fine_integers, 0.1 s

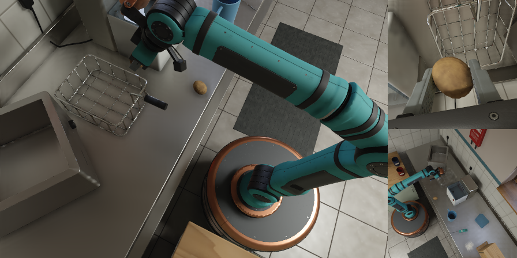R 458 -379 1161, 34 -33 -88, 69 73 -1, 43. Camera 497 93 1744, -18 -36 -92, -94 33 6
45810,-37881,116063,9854,24813,-2582,4340

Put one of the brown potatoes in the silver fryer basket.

52018,-41029,113420,9030,24887,-2397,3590
